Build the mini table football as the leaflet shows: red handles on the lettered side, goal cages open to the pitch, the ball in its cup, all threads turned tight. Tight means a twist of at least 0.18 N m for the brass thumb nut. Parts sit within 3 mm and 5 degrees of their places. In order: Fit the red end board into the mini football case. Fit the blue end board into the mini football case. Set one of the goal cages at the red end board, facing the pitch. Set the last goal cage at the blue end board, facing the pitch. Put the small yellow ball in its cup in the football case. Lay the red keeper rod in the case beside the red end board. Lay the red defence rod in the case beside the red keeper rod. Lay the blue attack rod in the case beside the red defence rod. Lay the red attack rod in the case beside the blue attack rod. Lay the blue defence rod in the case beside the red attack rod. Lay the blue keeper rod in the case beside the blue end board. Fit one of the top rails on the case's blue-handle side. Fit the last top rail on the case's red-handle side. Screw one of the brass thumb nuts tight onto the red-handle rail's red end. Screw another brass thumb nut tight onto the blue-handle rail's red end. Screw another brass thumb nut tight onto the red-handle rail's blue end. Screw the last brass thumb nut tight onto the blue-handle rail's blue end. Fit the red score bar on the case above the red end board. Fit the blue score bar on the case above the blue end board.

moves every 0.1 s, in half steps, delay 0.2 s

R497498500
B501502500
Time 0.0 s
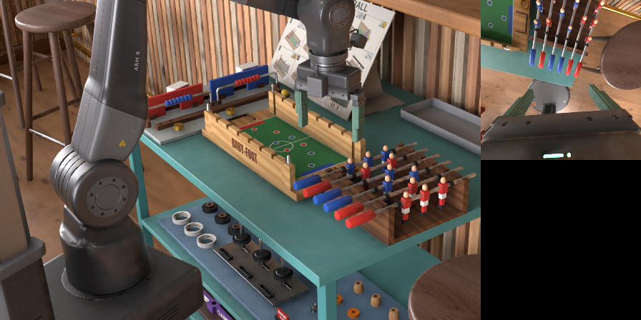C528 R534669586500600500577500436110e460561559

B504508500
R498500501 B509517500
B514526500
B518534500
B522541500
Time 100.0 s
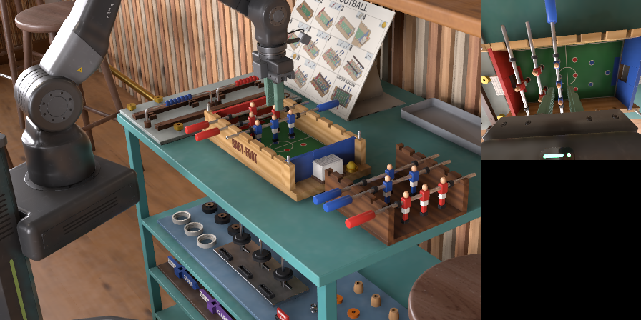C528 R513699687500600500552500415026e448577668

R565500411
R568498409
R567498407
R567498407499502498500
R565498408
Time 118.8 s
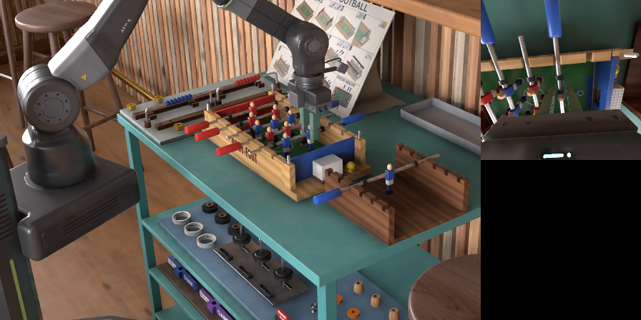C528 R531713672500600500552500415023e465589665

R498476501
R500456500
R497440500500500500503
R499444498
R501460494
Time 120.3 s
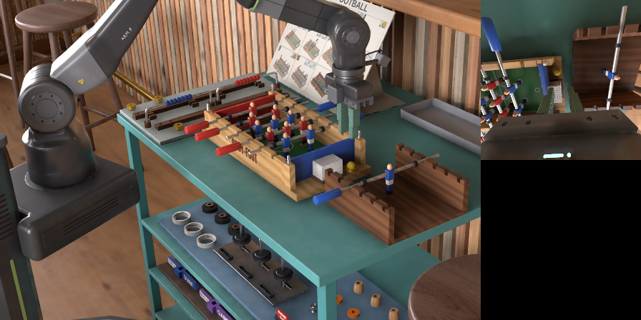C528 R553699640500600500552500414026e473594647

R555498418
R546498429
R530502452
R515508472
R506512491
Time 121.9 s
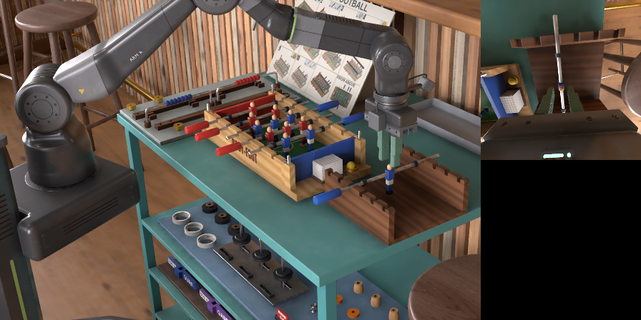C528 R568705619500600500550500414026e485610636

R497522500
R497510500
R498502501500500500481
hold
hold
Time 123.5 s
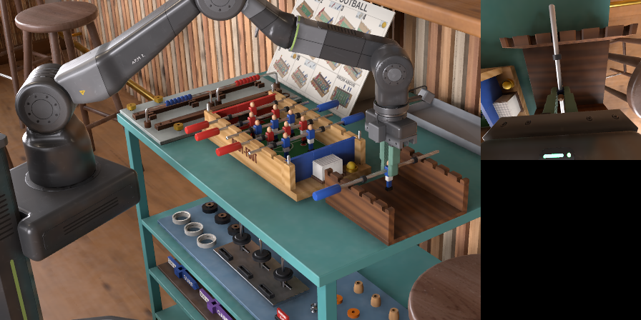C528 R568709619500600500550500413012e486611636

R478448520500546500500
R469470532500570500500
R460486537500588500500
R455496541500596500500
R454498542500598500500
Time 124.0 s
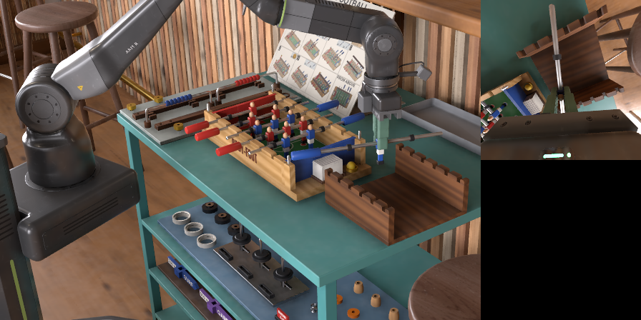C528 R562696625500600500501500400012e478599640

R455498544501600502500
R455496544501600502500
R455498544500600500500
R455498544500600500500
R455498544500600500500
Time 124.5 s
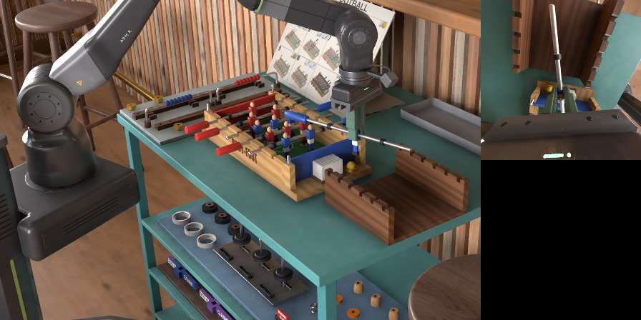C528 R551696636500600500427500432012e472592644

R455496541502602499500
R454496542502600499500
R455498544501600502500
R455498544501600502500
R457502543500598500500
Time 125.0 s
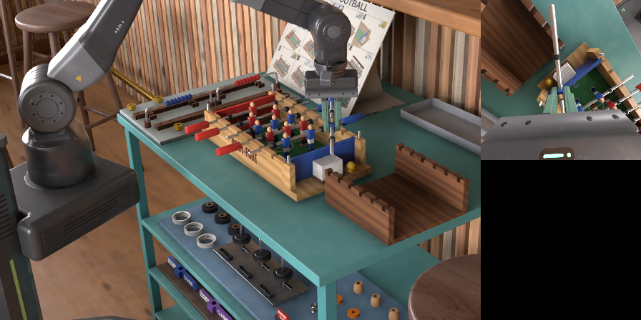C528 R539696647500600500402500519012e464585650

R462514536500586500500
R469530529500570500500
R480544517502544499500
R488550511502522499500
R493540505
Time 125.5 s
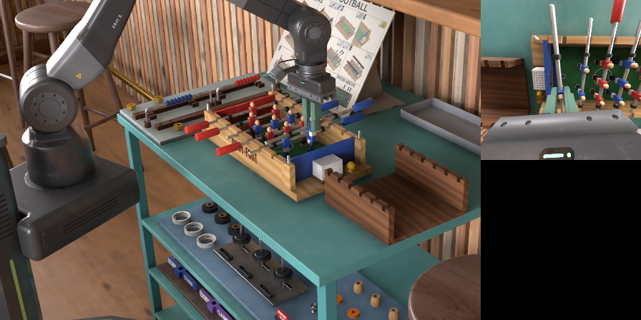C528 R530702657500600500445500583012e460582656

R497522500
hold
R497500500
R498498501499502498500
hold
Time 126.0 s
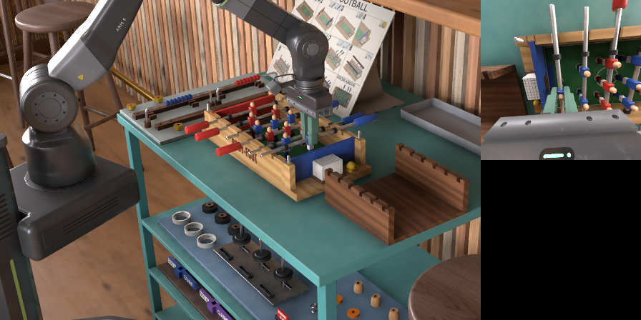C528 R529709657500600500448499585012e463585657

hold
R497498500502500499500
R499500498504500492500
R500502497508500487500
R499502498506500488500
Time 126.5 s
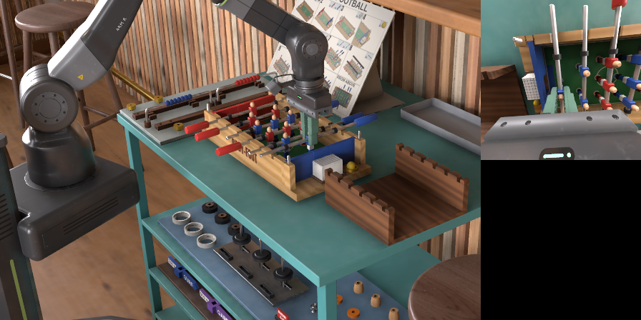C528 R530709658502600501448500586012e463585656

R498504501
R498504501
R498504501
R497504500
R498504501
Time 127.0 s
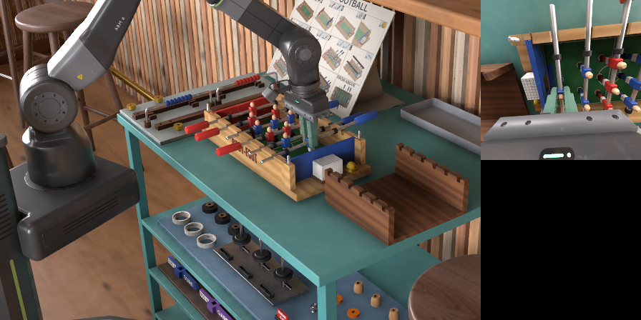C528 R530710657507600504448500586012e462584656

R498508501
R500508500502500499500
R499506498
hold
hold
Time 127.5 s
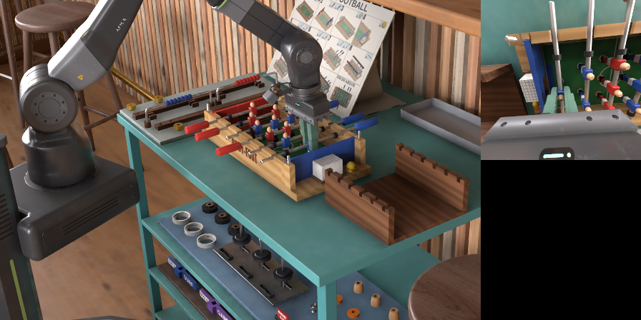C528 R530712657506600504448500586012e464585656

hold
R498500501500500497511
hold
hold
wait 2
R497496500500500500500
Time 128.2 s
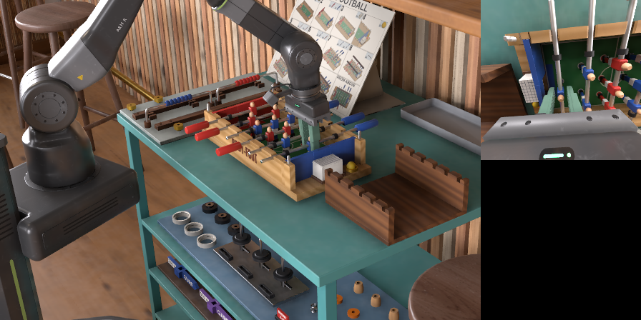C528 R530713657507600504448500586023e464585656

R497490500
R497480500
R497466500
R497452500
R497454500500500500505
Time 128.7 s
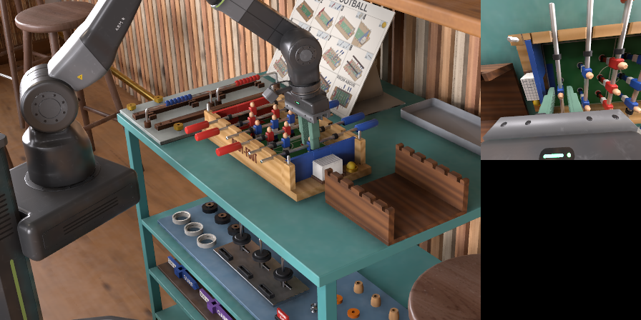C528 R530710657507600504448500586023e463584656

R498470501
R491488509500492500500
R480496521497476500500
R463498541497454500500
R443498564496430498500
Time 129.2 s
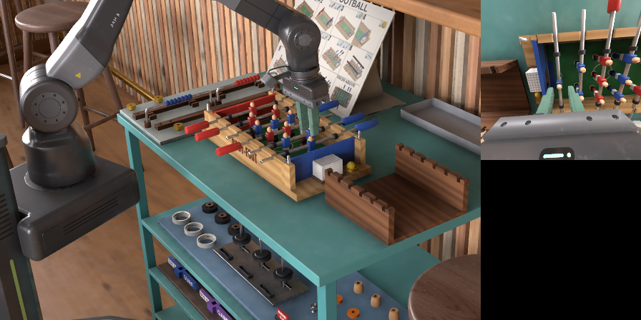C528 R529702659507600504444500583028e458580655

R428498582493414497500
R422498591492404499500
R422500591493400500500
R420500592496400501500
R419498591496400501500
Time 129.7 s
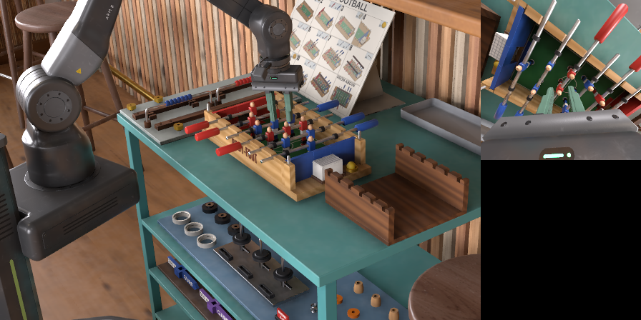C528 R510702681505600502401505515028e446575666

R419498591496400501500
R420498592496400501500
R420498592496400501500
R420498592497398502500
R420498592497398502500
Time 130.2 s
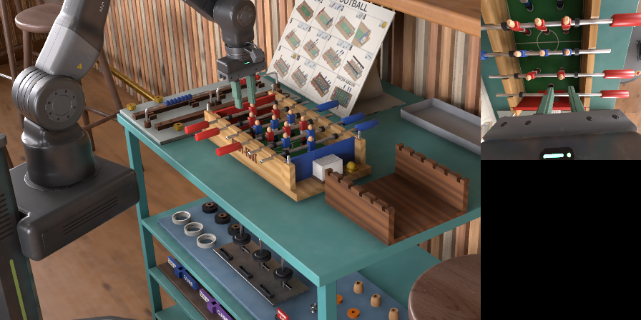C528 R489702706504600501430503429028e434573678

R420498592498400501500
R420500592500400503500
R424500587500404503500
R431498580498412501500
R444502563498430501500
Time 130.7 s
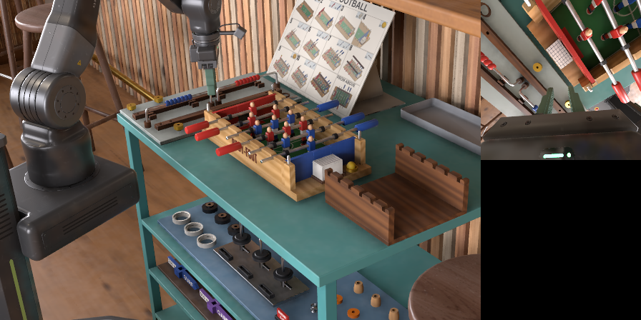C528 R468702731501600500515500401028e423574689

R465506541500454503500
R482512520501476502500
R493516505
R499514498
hold
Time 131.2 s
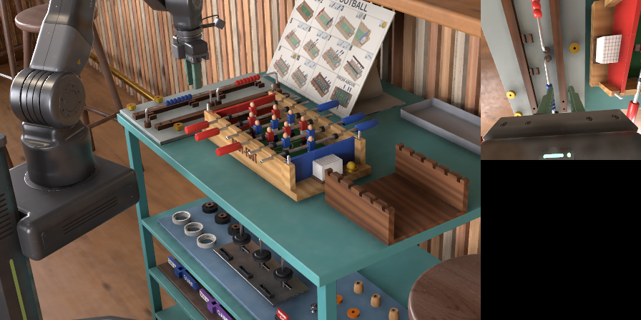C528 R459705741501600500552500414028e419576695

R499500498500500500500
R499498498
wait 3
R502500496
hold
hold
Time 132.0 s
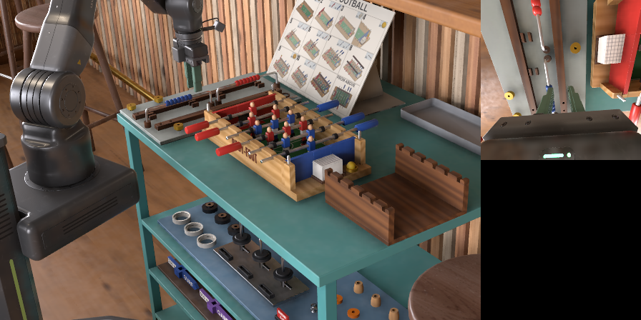C528 R459706741500600500552500414028e419577696

hold
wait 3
R511498502505500504504
R523498506510500508500
R535502508514500510500
R533506509516500509500
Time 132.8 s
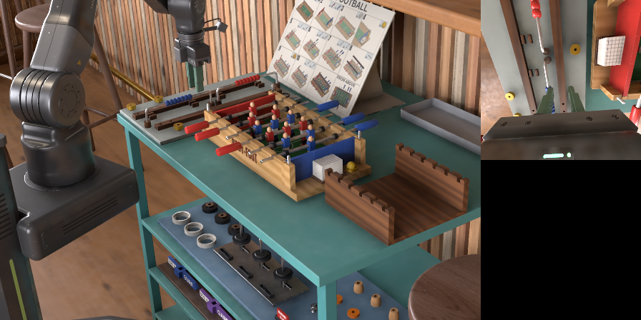C528 R462706741498600503551504414028e422577695

R521516505511500505500
R506524501
R498532501
R497536502
R497538502
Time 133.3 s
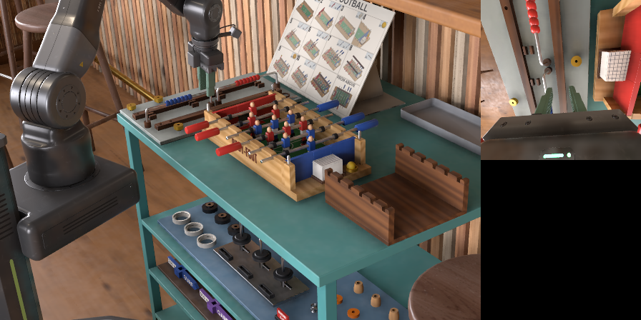C528 R467710743494599511551512415032e427580696

R497540502
R497542502
R497540502
R497528502
R498518501
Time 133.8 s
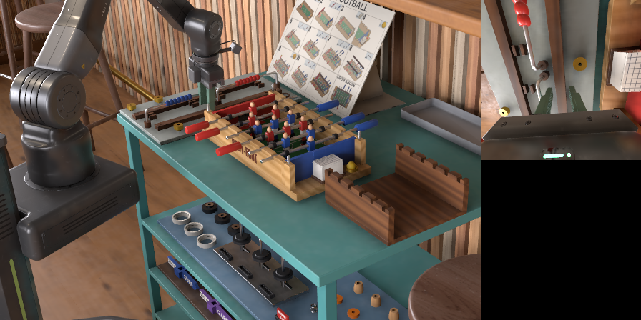C528 R466722744494599511551512415032e430586702

hold
R499502498
R499500498500500500494
hold
hold
hold
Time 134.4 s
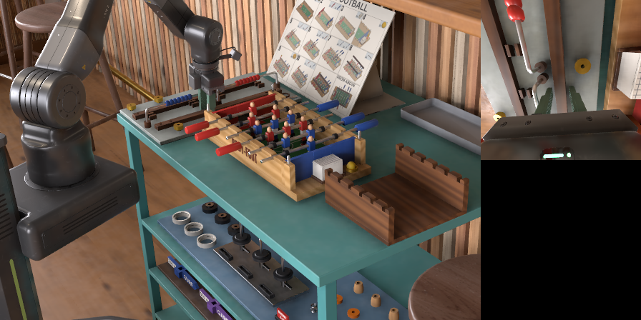C528 R466725744494599511551512415032e431589705

hold
R499500498494500495500
R499500498486500490500
R499500498484500491500
R500500500488500494500
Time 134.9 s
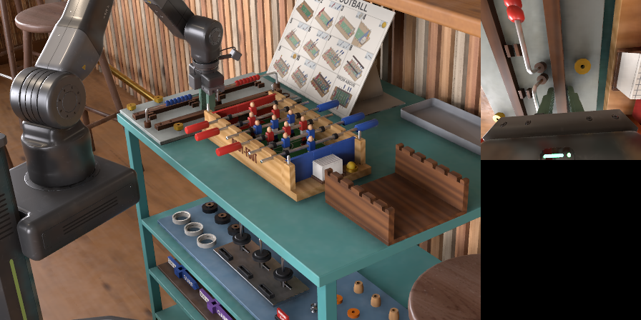C528 R466725744495599509551510415026e431589705

hold
hold
hold
R500498497500500500474
hold
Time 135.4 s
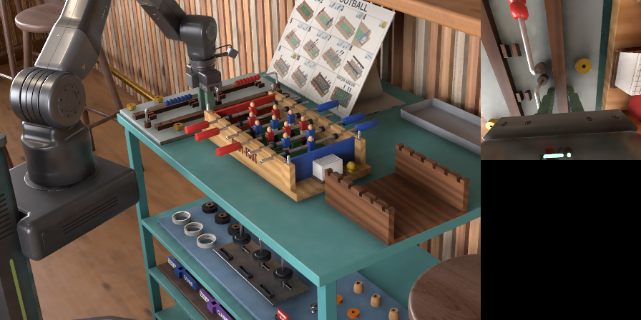C528 R466726744500600500552500414026e428590708

hold
hold
hold
hold
hold
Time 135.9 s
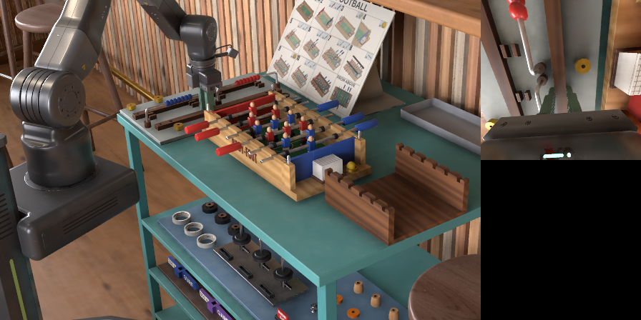C528 R466726744500600500552500414021e428590708

hold
hold
R499490498
R499476498
R499452498
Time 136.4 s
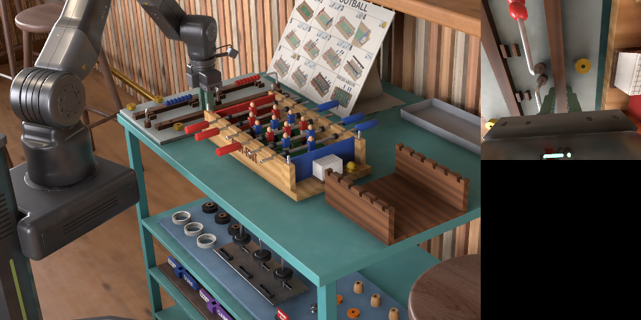C528 R466726744500600500552500414021e428590708

R499432498
R499418498
R500418497500502500500
R509432491500508500500
R523450484500516500500
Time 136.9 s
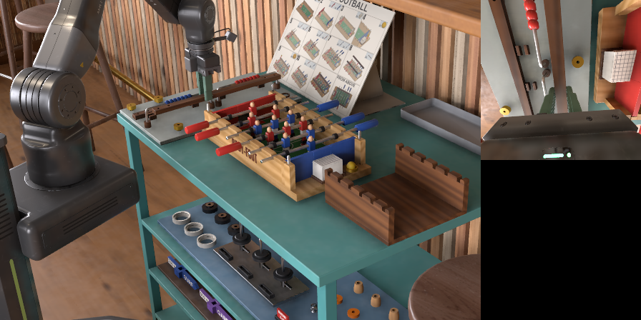C528 R466712744500600500552500414021e425582701

R547472470500532500500
R570488456500550500500
R586498445500562500500
R592498440500566500500
R597498440499568498500
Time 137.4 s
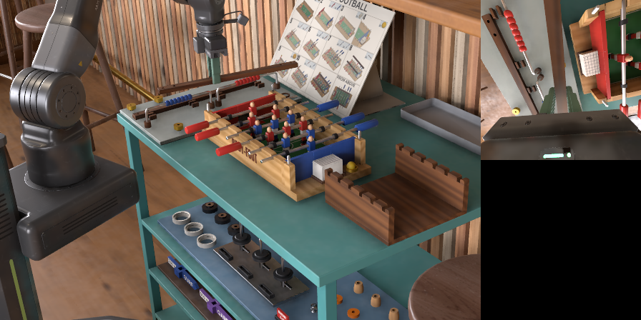C528 R475701738500600500530500405021e427578693

R597498440499568498500
R597500440499568498500
R596498438499570498500
R596498438500570497500
R592498440502568499500
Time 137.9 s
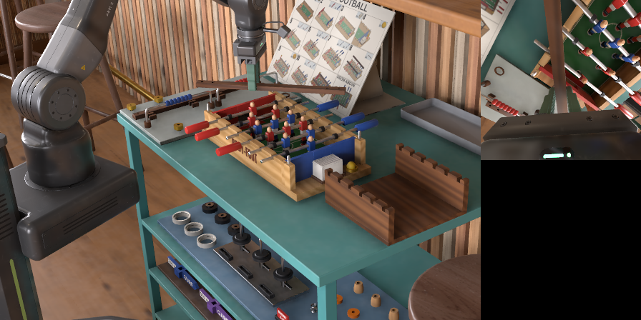C528 R501701723499600500467500406021e442581687

R587498447500562500500
R573498454499552498500
R549498468499536498500
R526498482499520498500
R509502491499508498500
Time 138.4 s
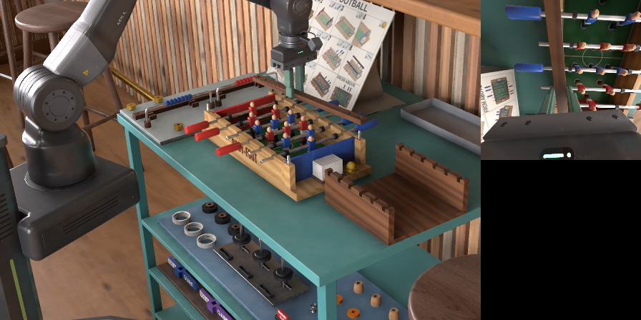C528 R526701708499600500419500441021e456588680

R500506497
hold
hold
hold
hold
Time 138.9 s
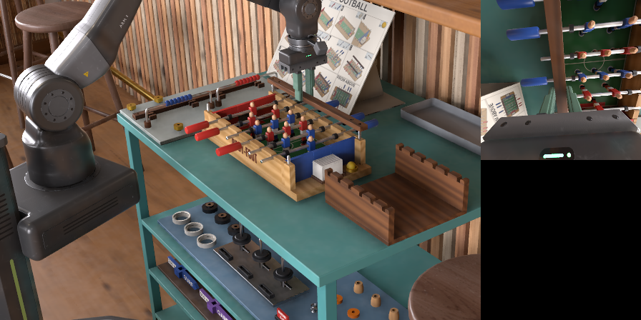C528 R529702705500600500414500448021e458590680

hold
R497498502
hold
R496498501
hold
hold
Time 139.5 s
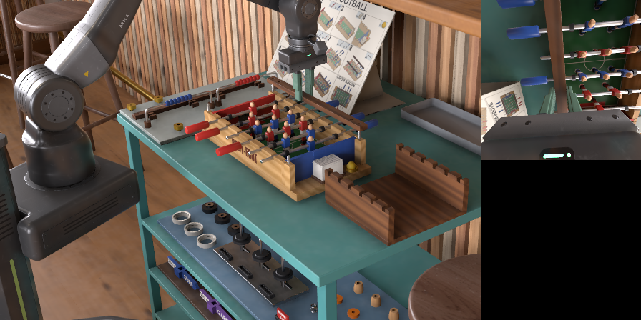C528 R529702706500600500414500448021e458590680

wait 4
R499500498
R498502497
R498504497
R499504498
R497504500
R497504500
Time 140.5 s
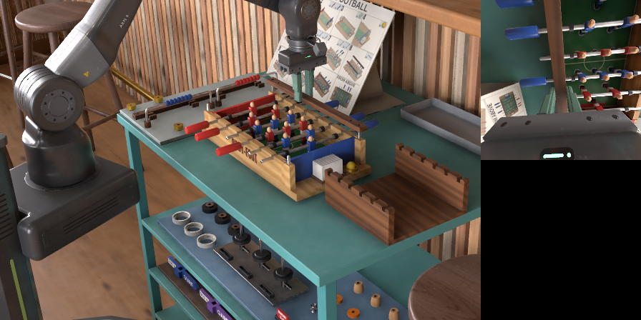C528 R529703705500600500414500448021e458590680

R497506500
R499506498
R499506498
R499508498
R497510500
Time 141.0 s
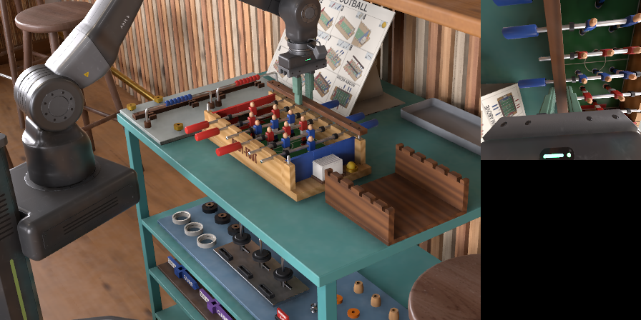C528 R529705705500600500414500448021e459591680

R497510500
R500510500
R500508500
hold
hold
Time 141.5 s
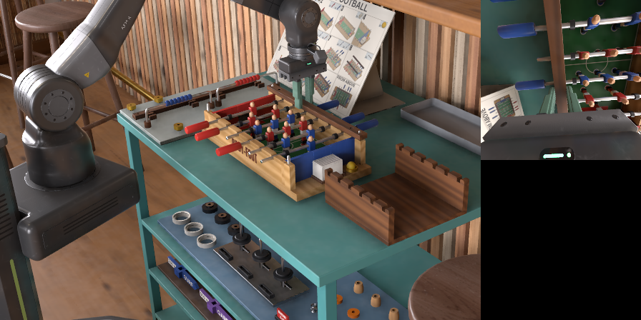C528 R529708705500600500415500448021e460592681

hold
R497500500500500500512
hold
hold
hold
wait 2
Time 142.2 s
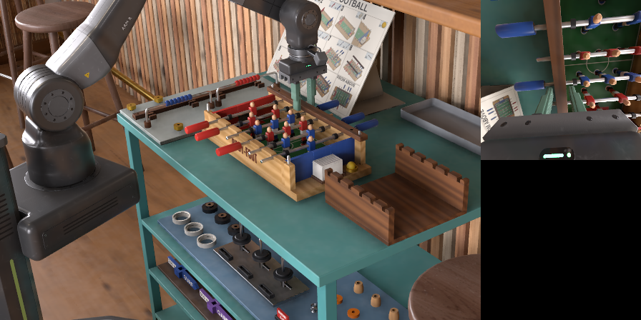C528 R529708705500600500414500448033e460592681

R499492498
R499480498
R497472500
R498472501502500499503
R492480506500496500500
R479488512500490500500
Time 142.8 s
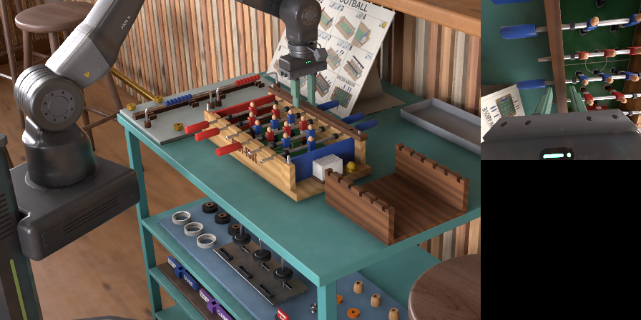C528 R529704705500600500414500448033e459590680

R457496525500480500500
R433498540500468500500
R415498552500456500500
R405498559500452500500
R401498562500450500500
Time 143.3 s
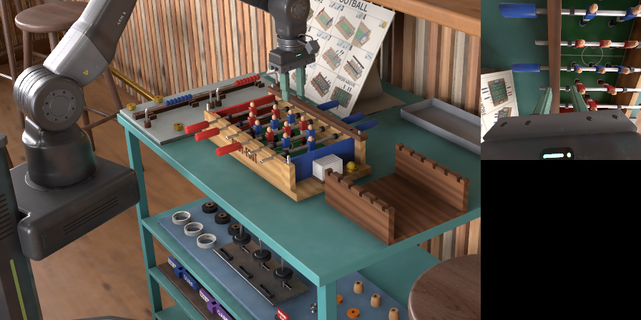C528 R518703712500600500426500433036e450585683

R399498561500448500500
R399498561500448500500
R400500563500450500500
R401498562501450502500
R401498562501450502500
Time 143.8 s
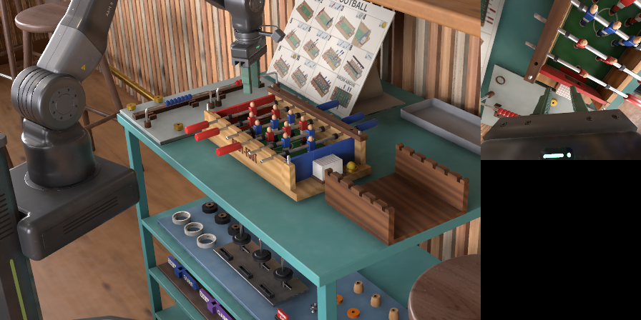C528 R495703727500600500461500408036e438581689

R400498560500450500500
R401498562500448500500
R402498559501448502500
R403500560501450502500
R406500558500452500500
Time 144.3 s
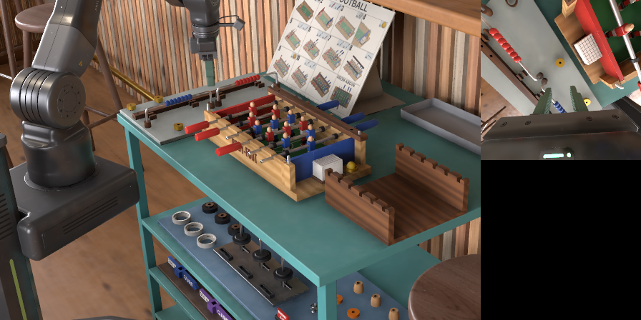C528 R468703744501600500507500400036e423578696

R413500553500456500500
R433500540501466502500
R458504524501478502500
R481510511501490502500
R492516503
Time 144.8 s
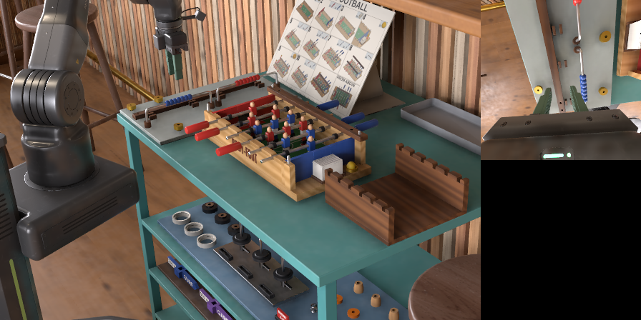C528 R444703758501600500547500412036e410579702

R499514498500500500500
hold
hold
hold
hold
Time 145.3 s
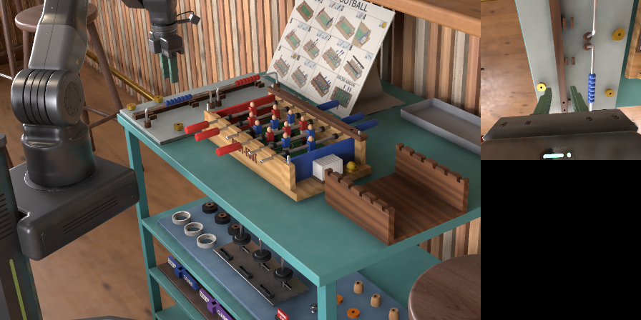C528 R442706760500600500552500414036e409581704

hold
R502498496
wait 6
R512502504
R526508513
R551522528
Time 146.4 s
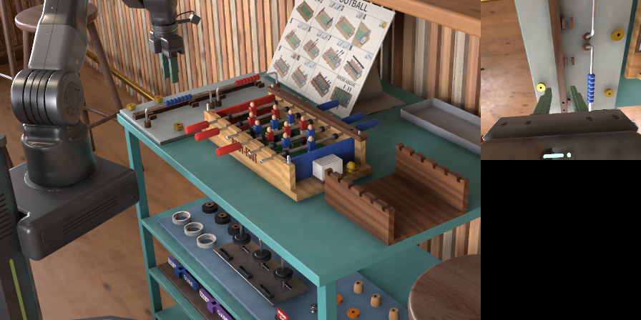C528 R442706760500600500551500414036e410580704

R568536538
R567548536
R554552528502498499500
R530552515
R511550505
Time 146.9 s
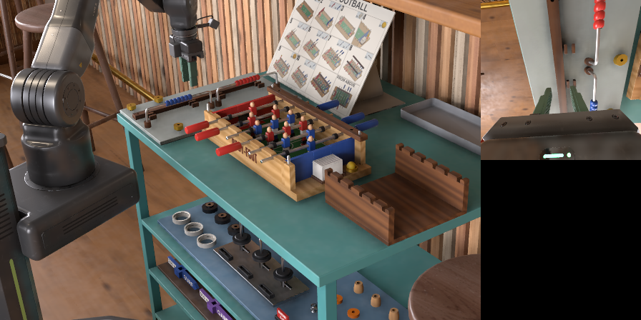C528 R456714768500600499551500414036e418590713

R502538499
R500522497
R499510498
hold
hold
